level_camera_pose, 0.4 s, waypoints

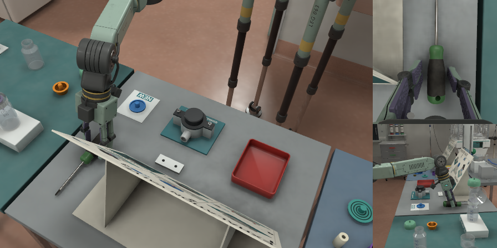R -217 709 509, -14 96 -26, -88 0 48, 46. Camera 734, 1 77 63, 100 -2 0
R446677377486596474412500548046

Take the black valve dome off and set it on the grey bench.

R450663383487596476421504561046
